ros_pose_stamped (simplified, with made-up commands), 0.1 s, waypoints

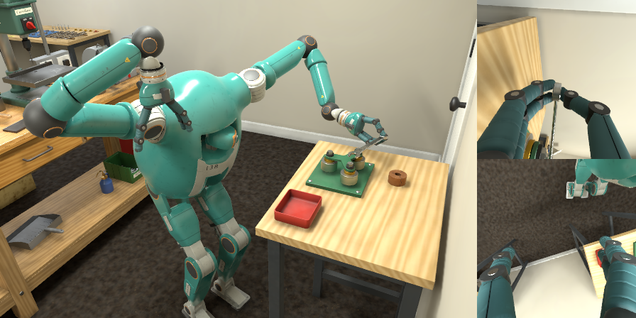R 281 -299 1161, 0 0 -100, 0 100 0, 126, tips 0 -75 146, 12 74 147, -12 74 147. L 526 437 948, 99 -9 -11, 12 3 99, 0, tips 0 7 143, 12 -9 146, -12 -10 147. Base. Camera 1056 -771 1591, -63 59 -50, 71 71 -5
right_pose: {position: {x: 0.2805, y: -0.2995, z: 1.1610}, orientation: {x: 0.000, y: 1.000, z: 0.001, w: 0.001}}
right_gripper: {position: 0.1261}
right_thumb: {thumb_x: 0.0000, thumb_y: -0.0749, thumb_z: 0.1456}
right_index: {index_x: 0.0115, index_y: 0.0736, index_z: 0.1467}
right_middle: {middle_x: -0.0115, middle_y: 0.0736, middle_z: 0.1467}
left_pose: {position: {x: 0.5256, y: 0.4372, z: 0.9477}, orientation: {x: 0.541, y: 0.514, z: 0.441, w: 0.499}}
left_gripper: {position: 0.0000}
left_thumb: {thumb_x: 0.0000, thumb_y: 0.0069, thumb_z: 0.1429}
left_index: {index_x: 0.0115, index_y: -0.0092, index_z: 0.1463}
left_middle: {middle_x: -0.0115, middle_y: -0.0097, middle_z: 0.1470}
base: {forward: 0.0000, left: 0.0000, turn_left: 0.000}

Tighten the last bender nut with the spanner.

right_pose: {position: {x: 0.2800, y: -0.3000, z: 1.1610}, orientation: {x: 0.000, y: 1.000, z: 0.000, w: 0.000}}
left_pose: {position: {x: 0.5284, y: 0.4316, z: 0.9477}, orientation: {x: 0.544, y: 0.513, z: 0.438, w: 0.499}}
left_thumb: {thumb_x: 0.0000, thumb_y: -0.0200, thumb_z: 0.1240}
left_index: {index_x: 0.0115, index_y: 0.0110, index_z: 0.1370}
left_middle: {middle_x: -0.0115, middle_y: 0.0154, middle_z: 0.1345}
base: {forward: 0.0001, left: 0.0002, turn_left: 0.000}
